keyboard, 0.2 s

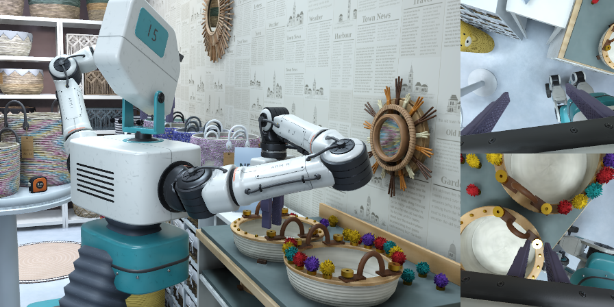R 111 348 1229, 0 100 0, -68 0 -74, 31. L -238 118 1625, 0 100 0, 70 0 -71, 128. Base. Camera 1274, 0 14 99, 100 -2 0

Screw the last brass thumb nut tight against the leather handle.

R> f4 q24
